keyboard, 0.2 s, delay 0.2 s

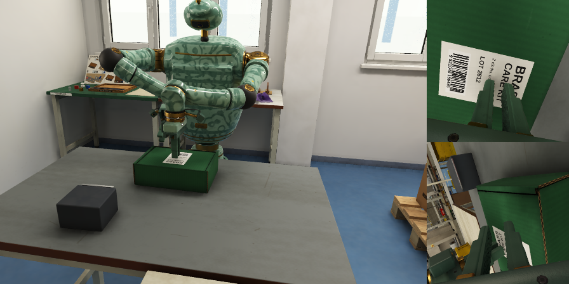R -187 387 1113, -18 52 -83, 10 85 51, 17. L -122 412 1010, 0 100 0, -20 0 -98, 11. Base. Camera 1296, 1 34 94, 100 -2 0

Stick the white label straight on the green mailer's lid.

R> a40 r10 z33 L> d4 f5 w20
